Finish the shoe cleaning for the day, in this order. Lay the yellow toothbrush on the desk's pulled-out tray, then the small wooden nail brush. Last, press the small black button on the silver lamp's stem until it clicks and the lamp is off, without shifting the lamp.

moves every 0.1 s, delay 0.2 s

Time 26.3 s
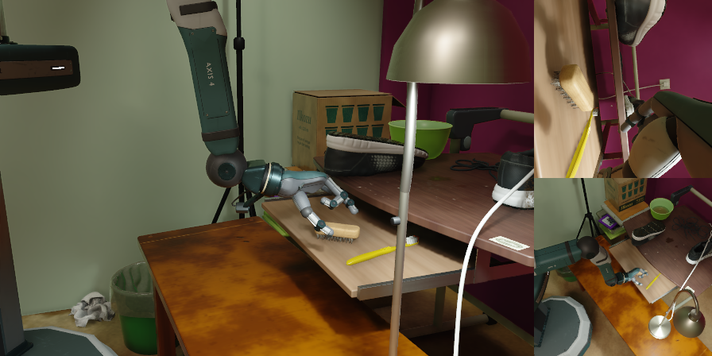C514 R534577466566567465571460558038t515510624i515583626m506544574e459465464

R498494475516510496500
R498494475516509496500
R497494475516509496500
R497493475516509496500
R497493475517509496500
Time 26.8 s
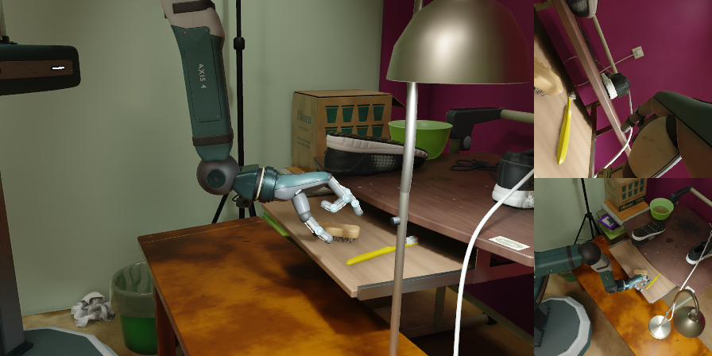C514 R532574453564572475576442528038t515510624i515583626m506544574e459465456

R497493475517509496500
R497493475516509495500
R497493475516508494500
R496493474517508494500
R496493474517508494500
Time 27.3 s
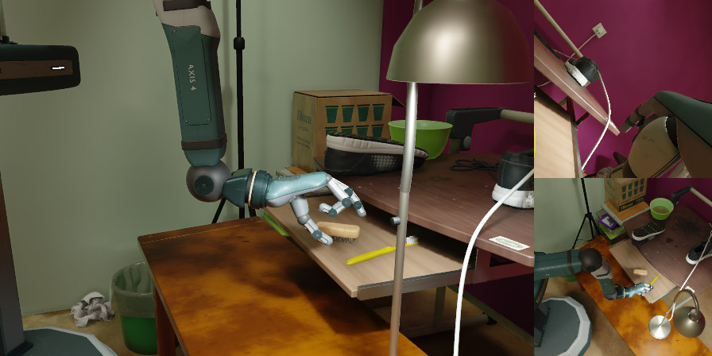C514 R531570441568572488573431496038t515510624i515583626m506544574e459464447

R496493475516508493500
R496493475516507493500
R496494474516507493500
R495493474516507492500
R495493474517507492500
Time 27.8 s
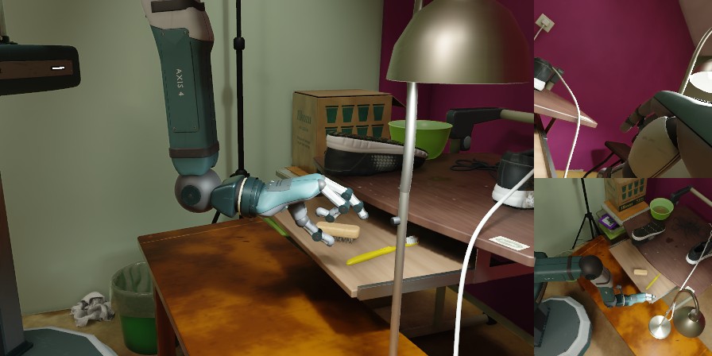C514 R529566428576565499561429464038t515510624i515583626m506544574e457465439

R495493475517506492500
R495493474516506491500
R495493474515506491500
R495493475516505491500
R495493476515505491500
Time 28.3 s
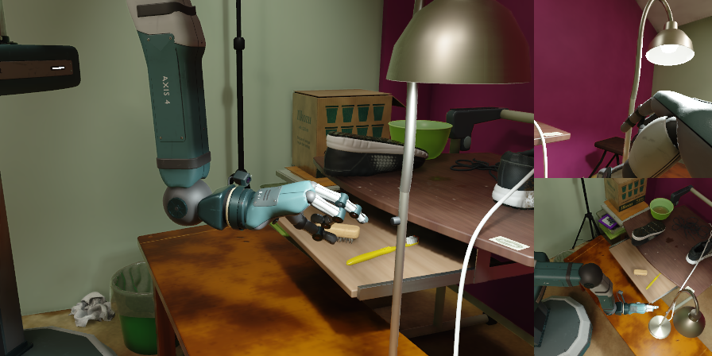C514 R526562415586551508544436436038t515510624i515583626m506544574e455467431

R496494478513504492500
R497496483510503494500
R498498490506502496500
R499499495
hold
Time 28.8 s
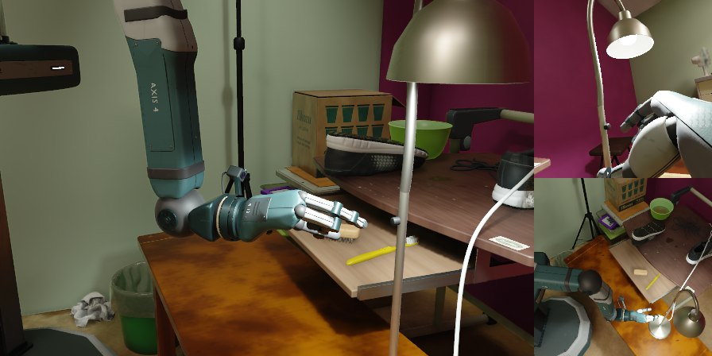C514 R525558404593536512530448420038t515510624i515583626m506544574e453469425

R500499499500500499500
hold
R500500500500500500500
hold
R504500501
R509500502500499500500
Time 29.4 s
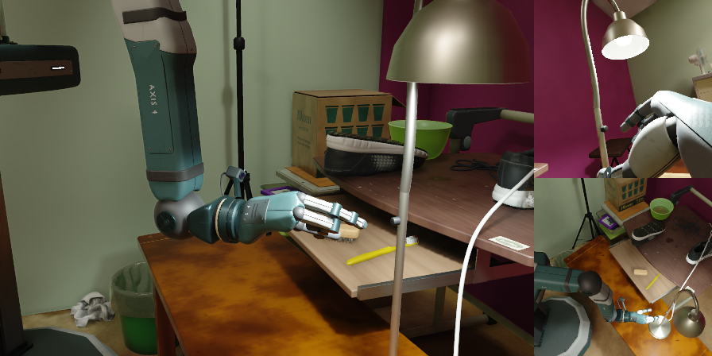C514 R524558404593534512529449419038t515510624i515583626m506544574e453470424

R514499504500498500500
R516499505
R514499504500499500500
R509500502500499500500
R506500502
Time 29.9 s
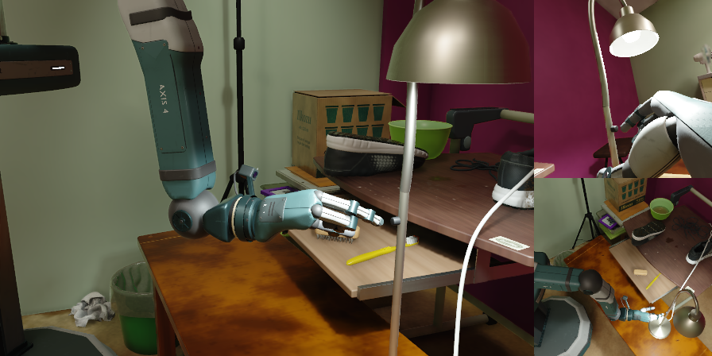C514 R531557405593534514531449420038t515510624i515583626m506544574e454470426

R504500502
R502500501
Ri500499500
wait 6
R496499499t500490500i500511500
R491499498500501500500i501513499
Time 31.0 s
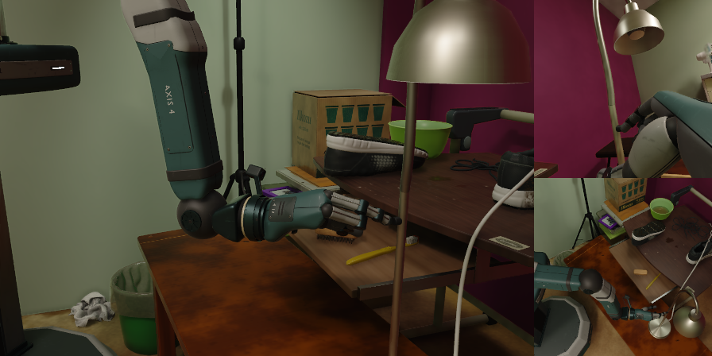C514 R533558406593534515532449420038t515510624i515583626m506544574e454471427

R482499495500502500500
R473498492500503500500i500502500
R466495490500504500500
R462493489500505500500
R464493490500505500500i500499500
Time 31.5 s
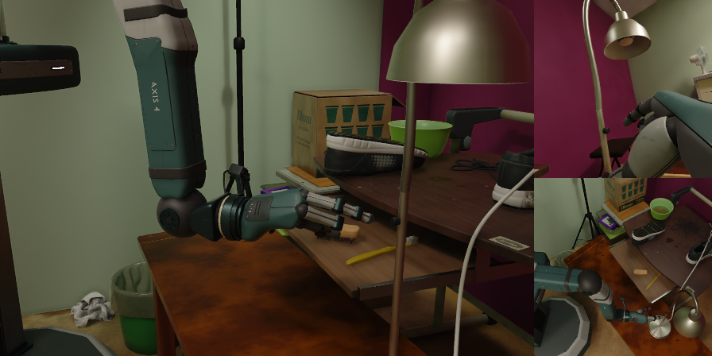C514 R525557404593534512530449419054t515501624i516595625m506544574e453469424

R470494491500504500500
R479497493500503500500
R488498496
R495499498
hold
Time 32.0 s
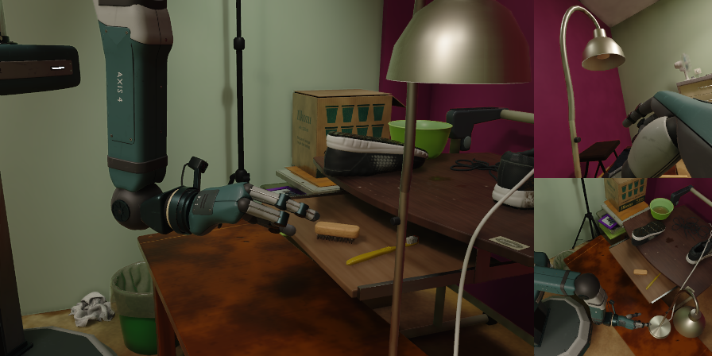C514 R508554399594535505523449417053t515500624i515593625m506544574e450464419

hold
R500500500500500500500
hold
hold
hold
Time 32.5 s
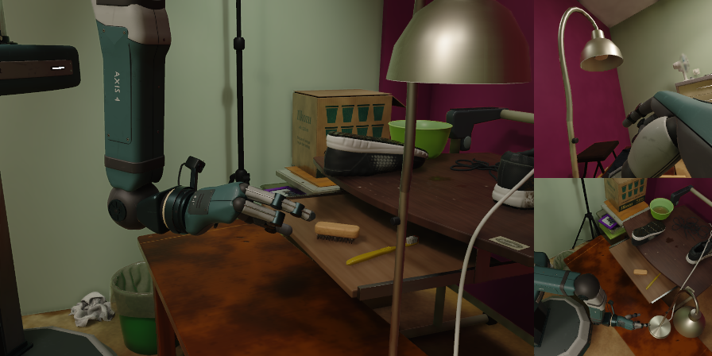C514 R507554398594535505523449417053t515500624i515593625m506544574e450464418

hold
hold
hold
hold
hold
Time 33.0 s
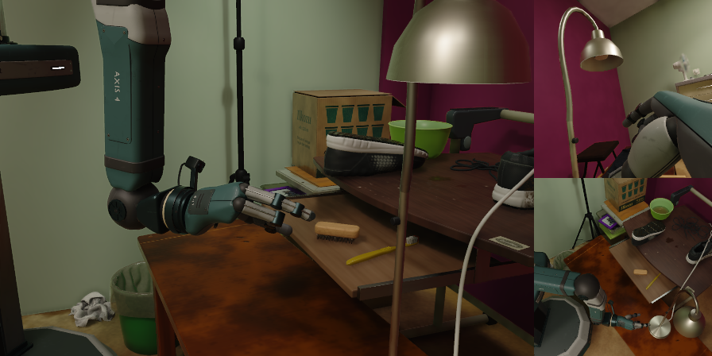C514 R507554398594535505523449417053t515500624i515593625m506544574e450464418

done
